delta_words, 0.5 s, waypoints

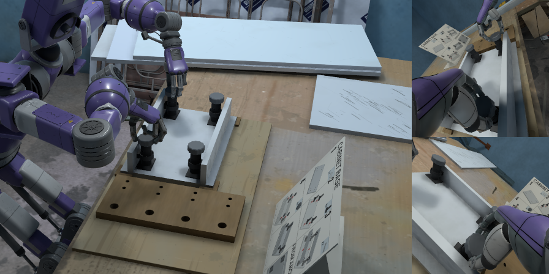R -124 1035 1567, 0 100 0, 100 0 0, 44, tips 14 13 125, 24 73 126, 7 72 126, -10 40 65. L -62 1035 1861, 0 100 0, -35 0 94, 42, tips 16 -16 124, 23 -74 125, 6 -73 125, -10 -40 64. Base. Camera 1941, 3 55 84, 100 -5 0

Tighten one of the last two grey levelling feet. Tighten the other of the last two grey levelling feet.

R left 1 down 1 cw 34 close 18t503521497i498489498m499488497r500500495 L left 1 near 1 cw 34 close 16t498482497i499510499m500510498r500500494 B500500500
